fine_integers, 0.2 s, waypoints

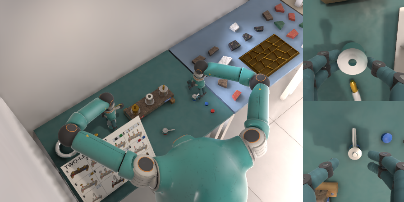R 525 -193 68, 0 0 -100, -90 -44 0, 50, tips 0 -34 146, 12 33 147, -12 33 147. L 456 312 66, 0 0 -100, -97 -22 0, 41, tips 0 29 145, 12 -30 147, -12 -29 146. Base. Camera -348 316 1545, 51 -14 -85, -26 -97 1
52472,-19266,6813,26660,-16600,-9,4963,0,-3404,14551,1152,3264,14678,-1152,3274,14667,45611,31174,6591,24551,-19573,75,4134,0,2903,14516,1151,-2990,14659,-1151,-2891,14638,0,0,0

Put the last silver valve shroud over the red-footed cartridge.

52466,-19324,6785,26663,-16602,-12,5014,0,-3364,14553,1152,3282,14675,-1151,3256,14663,46461,28088,10791,24533,-19589,50,2638,0,1370,14053,1152,-1693,14361,-1151,-1716,14355,14,-6,0
